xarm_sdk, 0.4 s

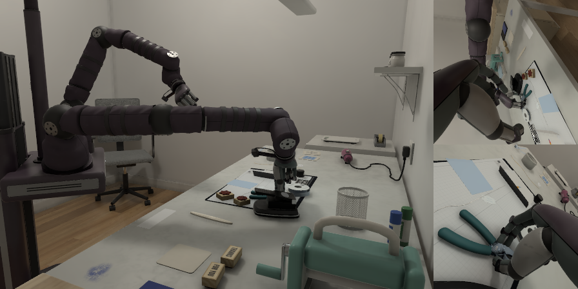R 744 -443 18, 5 -2 -100, 50 86 0, 24, tips 15 22 139, 24 59 140, 6 63 140, -9 35 59, -22 34 53. L 551 -101 253, 62 -35 -71, 49 87 0, 41, tips 15 -2 139, 15 -81 141, 7 -35 79, -9 -32 70, -22 -32 62. Camera 192 -1363 398, 32 93 -19, 94 -33 1
right.set_servo_cartesian([744.2, -443.4, 18.2, 179.9, 3.0, 149.8])
right.set_gripper_position(176)
right.move_thumb(15.2, 22.4, 139.4)
right.move_index(23.8, 58.8, 140.2)
right.move_middle(5.9, 63.3, 140.3)
right.move_ring(-8.9, 35.0, 58.8)
right.move_little(-22.3, 34.3, 52.8)
left.set_servo_cartesian([551.5, -101.1, 252.6, 179.9, 45.0, 150.4])
left.set_gripper_position(305)
left.move_thumb(15.2, -2.2, 139.3)
left.move_index(15.0, -81.4, 140.5)
left.move_middle(6.7, -34.7, 79.3)
left.move_ring(-9.1, -32.0, 69.6)
left.move_little(-22.0, -31.7, 62.4)

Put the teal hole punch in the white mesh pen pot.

right.set_servo_cartesian([744.7, -446.4, 56.8, 180.0, 4.9, 149.3])
right.set_gripper_position(64)
right.move_thumb(16.3, 40.1, 135.2)
right.move_index(22.2, 50.1, 137.2)
right.move_middle(5.5, 53.5, 136.3)
right.move_ring(-8.9, 35.8, 57.6)
right.move_little(-23.3, 35.1, 51.5)
left.set_servo_cartesian([551.4, -100.9, 252.7, 179.9, 45.0, 150.4])
left.set_gripper_position(306)
left.move_thumb(15.1, -2.5, 139.3)
left.move_index(15.0, -81.4, 140.6)
left.move_middle(6.7, -34.9, 79.1)
left.move_ring(-9.1, -32.1, 68.9)
left.move_little(-22.0, -31.7, 61.9)
